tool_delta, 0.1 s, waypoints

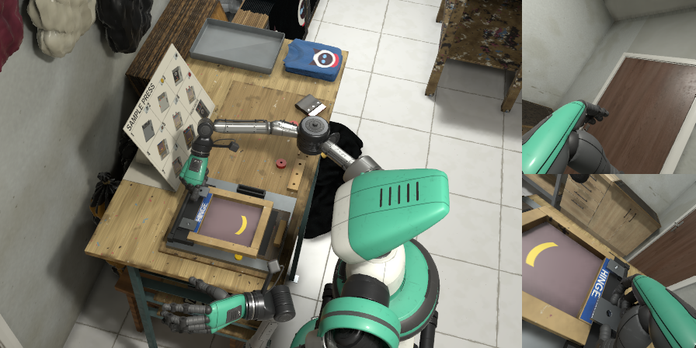R -142 1568 1167, 0 100 1, -34 2 -94, 19, tips 17 23 107, 18 69 108, 6 45 63, -10 43 56, -22 42 51. L -129 1183 608, -92 9 38, 38 44 82, 96, tips 15 12 123, 21 -106 124, 4 -106 125, -13 -107 122, -28 -104 102. Base. Camera 1640, 3 78 62, 100 -4 0

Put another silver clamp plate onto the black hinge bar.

R501500506500500500486t500507498i501490496m500500500r500500500l500500500 L500500500 B500500500
